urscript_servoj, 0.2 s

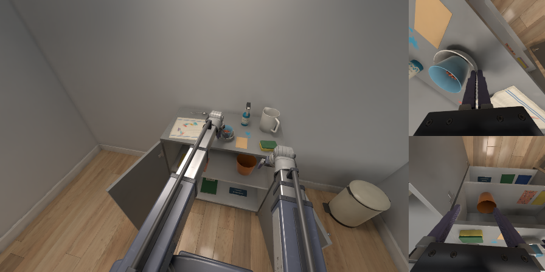R joints 2 35 35 0 -66 0, 614 -194 826, 40 -2 -92, 5 100 0, 80. L joints -5 124 134 0 -65 55, 806 100 828, 42 -4 -91, -68 64 -35, 3. Torso joints 555. Camera 42 19 1513, 73 17 -67, 22 -97 0
servoj([0.0416, 0.035, 0.035, -0.0041, -1.1584, 0.0071]) # right
rq_move(0) # right
servoj([-0.0930, 0.124, 0.134, -0.0025, -1.1321, 0.9569]) # left
rq_move(245) # left
set_torso([0.555])

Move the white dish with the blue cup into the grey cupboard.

servoj([0.0423, 0.034, 0.034, -0.0037, -1.1591, 0.0062]) # right
servoj([-0.0930, 0.123, 0.134, -0.0052, -1.1344, 0.9561]) # left
rq_move(254) # left
set_torso([0.560])
